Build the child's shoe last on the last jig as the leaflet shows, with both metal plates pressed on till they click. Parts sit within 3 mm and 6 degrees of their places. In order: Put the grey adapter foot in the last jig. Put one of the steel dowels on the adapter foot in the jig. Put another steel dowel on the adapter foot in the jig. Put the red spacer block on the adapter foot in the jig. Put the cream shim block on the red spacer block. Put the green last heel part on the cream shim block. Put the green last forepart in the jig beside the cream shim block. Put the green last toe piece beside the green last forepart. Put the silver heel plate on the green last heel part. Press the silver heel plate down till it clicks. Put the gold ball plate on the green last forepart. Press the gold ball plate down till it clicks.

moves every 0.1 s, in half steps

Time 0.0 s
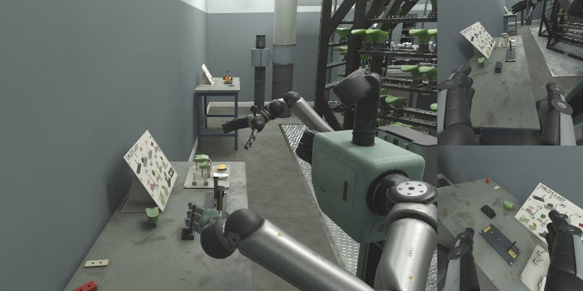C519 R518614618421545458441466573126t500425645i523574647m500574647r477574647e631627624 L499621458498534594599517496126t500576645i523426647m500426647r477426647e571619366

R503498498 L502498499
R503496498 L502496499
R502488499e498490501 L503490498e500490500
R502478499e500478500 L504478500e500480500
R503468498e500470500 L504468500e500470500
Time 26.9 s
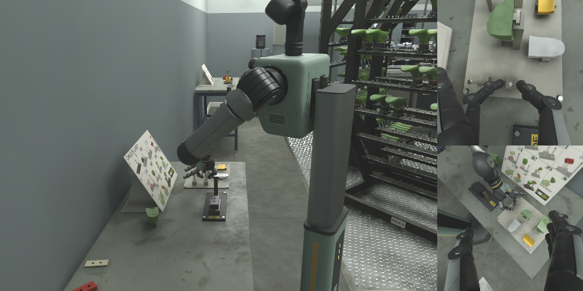C519 R512612694456579456429500571126t500425645i523574647m500574647r477574647e618546710 L482680666496585552600507495018t500519645i523397629m500483647r477397629e474608552

L501500497500500500500t500495500m500505500
Lt500495500m500505500
Lt500495500m500505500
Lt500495500m500505500
Lt500495500m500505500
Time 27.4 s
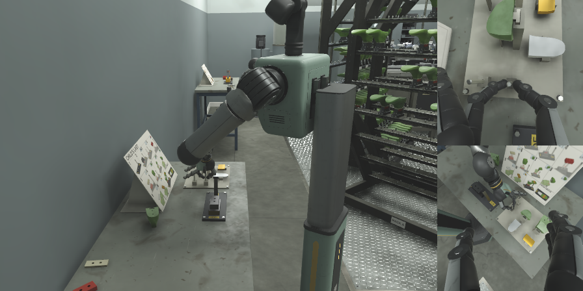C519 R512612694456579456429500571126t500425645i523574647m500574647r477574647e618546710 L481681666496585552600507495006t500513645i523397629m500489647r477397629e474608552

Lt500495500m500505500
Lt500497498m500505497
L501498497t500491496i500503503m500514493r500503503
Lt500486492i500506505m500522487r500506505
L501496497t500485492i500508506m500523488r500508506
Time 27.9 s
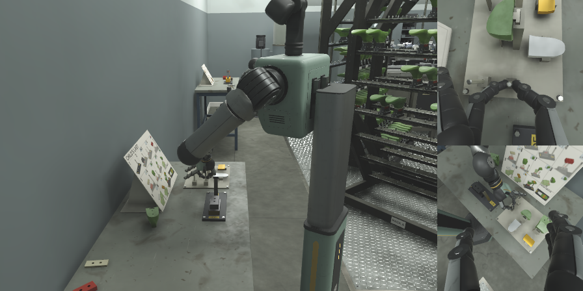C519 R512612694456579456429500571126t500425645i523574647m500574647r477574647e618547710 L481681666496585552600507495002t500511644i523401632m500491646r477401632e474608552

L501486497t500485492i500507505r500507505
L501474497t500485493i500506505r500506505
L501458497t500488495i500507504m500519491r500507504
L500440496500502500500t500493497i500507504m500513495r500507504
L501422487500504500500t500494498i500507504m500510496r500507504e479478501
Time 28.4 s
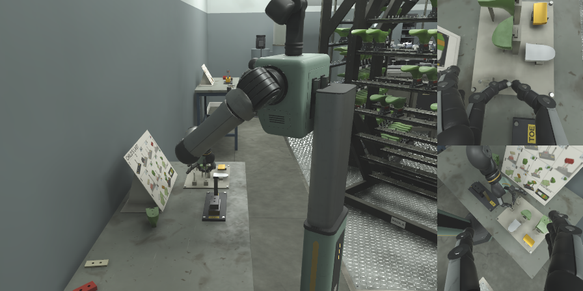C519 R512612694456579456429500571126t500425645i523574647m500574647r477574647e618546710 L482670666497585552600507494002t500511644i523412640m500491646r477412640e473607551

L502408477500506500500t500493497i500507504m500512495r500507504e472472497
L506400458500512500500i500507504r500507504e469472485
L509398437499516498500t500491496i500507504m500514493r500507504e465472472
L514410415499518498500t500490495i500505502m500517492r500505502e465472456
L516428399500520500500t500488495i500504502m500519491r500504502e464470437
